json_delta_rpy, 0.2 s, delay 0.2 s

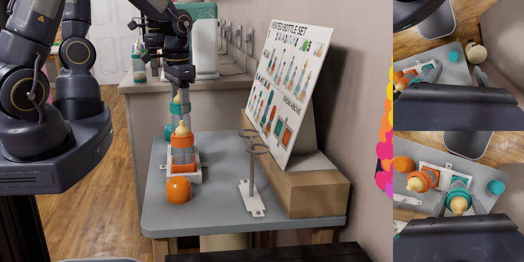R 393 26 164, 0 0 -100, -41 91 0, 57. L 325 220 232, 0 0 -100, 34 94 0, 77. Base. Camera 440 -873 432, 0 93 -36, 100 -1 -3

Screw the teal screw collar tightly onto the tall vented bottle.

{"right": {"rotation": {"roll": 0.0, "pitch": 0.0, "yaw": -21.7}, "grip": 0.50}}
